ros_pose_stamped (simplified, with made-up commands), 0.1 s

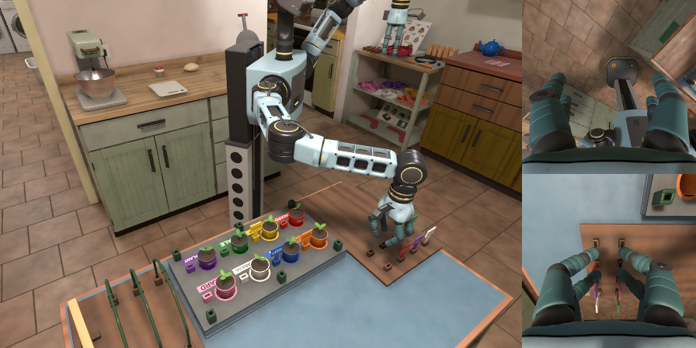R 517 -470 124, -1 0 -100, -82 57 1, 24, tips 19 -20 131, 19 20 131, -19 20 131, -19 -20 130. L 415 186 464, 0 0 -100, 0 -100 0, 112, tips 19 66 131, 19 -66 131, -19 -66 131, -19 66 131. Base. Camera 422 -1180 753, -30 77 -57, 93 37 1
right_pose: {position: {x: 0.5168, y: -0.4695, z: 0.1239}, orientation: {x: 0.466, y: -0.885, z: -0.005, w: 0.005}}
right_gripper: {position: 0.0239}
right_thumb: {thumb_x: 0.0188, thumb_y: -0.0198, thumb_z: 0.1306}
right_index: {index_x: 0.0186, index_y: 0.0203, index_z: 0.1311}
right_middle: {middle_x: -0.0186, middle_y: 0.0202, middle_z: 0.1308}
right_ring: {ring_x: -0.0186, ring_y: -0.0196, ring_z: 0.1304}
left_pose: {position: {x: 0.4149, y: 0.1856, z: 0.4640}, orientation: {x: -1.000, y: 0.000, z: 0.000, w: 0.001}}
left_gripper: {position: 0.1117}
left_thumb: {thumb_x: 0.0186, thumb_y: 0.0661, thumb_z: 0.1310}
left_index: {index_x: 0.0186, index_y: -0.0661, index_z: 0.1310}
left_middle: {middle_x: -0.0186, middle_y: -0.0661, middle_z: 0.1310}
left_ring: {ring_x: -0.0186, ring_y: 0.0661, ring_z: 0.1310}
base: {forward: 0.0000, left: 0.0000, turn_left: 0.000}

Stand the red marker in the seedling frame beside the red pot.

right_pose: {position: {x: 0.5687, y: -0.4433, z: 0.1108}, orientation: {x: 0.466, y: -0.885, z: 0.000, w: 0.002}}
right_gripper: {position: 0.0243}
right_thumb: {thumb_x: 0.0188, thumb_y: -0.0205, thumb_z: 0.1306}
right_index: {index_x: 0.0186, index_y: 0.0204, index_z: 0.1310}
right_middle: {middle_x: -0.0186, middle_y: 0.0203, middle_z: 0.1307}
right_ring: {ring_x: -0.0186, ring_y: -0.0196, ring_z: 0.1303}
left_pose: {position: {x: 0.4149, y: 0.1855, z: 0.4642}, orientation: {x: -1.000, y: 0.000, z: 0.001, w: 0.000}}
